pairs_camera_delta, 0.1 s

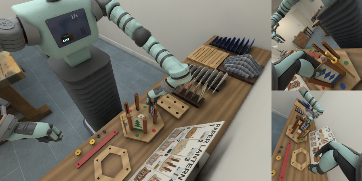R -262 155 424, 7 67 74, 99 -11 0, 16, tips 13 20 104, 13 60 105, 5 36 62. L 85 62 666, 2 68 73, 97 -18 14, 0, tips 13 -33 105, 18 -45 106, 3 -45 106. Base. Camera 689, -7 -67 -74

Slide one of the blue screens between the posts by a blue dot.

R: position x=+0 y=+0 z=+0 thumb thumb_x=+0 thumb_y=-1 thumb_z=+0 index index_x=+0 index_y=+0 index_z=+0 middle middle_x=+0 middle_y=+0 middle_z=+0 | L: position x=+0 y=+0 z=+1 rotation rx=+0.0 ry=+0.0 rz=-0.1 grip=+2 thumb thumb_x=+0 thumb_y=+1 thumb_z=+0 index index_x=+0 index_y=-1 index_z=+0 middle middle_x=+0 middle_y=-1 middle_z=+0 | base forward=+0 left=+0 turn_left=+0.0
